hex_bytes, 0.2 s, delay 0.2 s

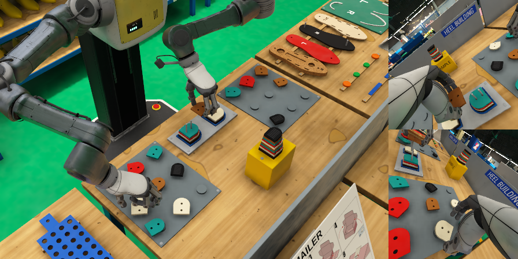R -156 984 627, 0 100 0, 100 0 6, 63, tips 12 11 134, 26 91 135, 7 90 135, -11 44 71. L 21 924 940, 0 100 0, -73 0 68, 44, tips 14 -20 134, 26 -80 135, 7 -81 135, -11 -47 60. Base. Camera 1837, 0 74 67, 100 0 0

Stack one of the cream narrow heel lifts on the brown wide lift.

8008008008008008006308008008008008008008008008008008008008057FA807800800800B83800800800800800800800800800800800800800800800
